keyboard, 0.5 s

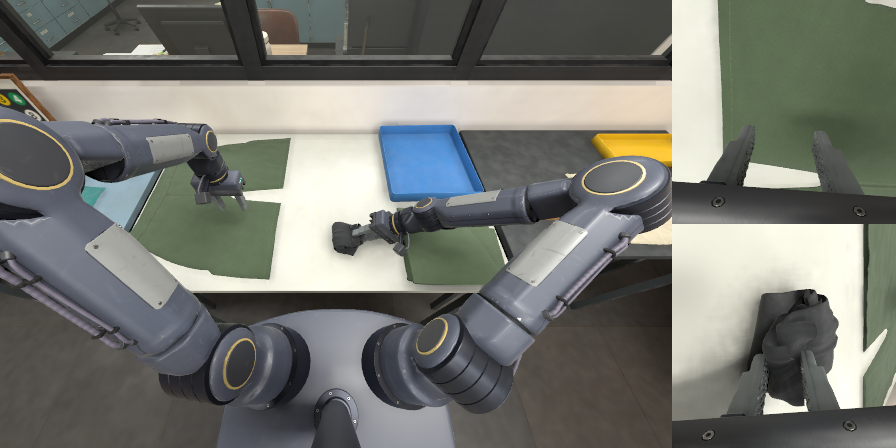R 75 655 367, -74 67 10, -66 -74 10, 28. L -292 551 404, 0 100 0, -100 0 1, 50. Base. Head 0 58. Camera 1474, 0 85 53, 100 0 0

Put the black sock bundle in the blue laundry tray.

R> d15 r8 s2 z3
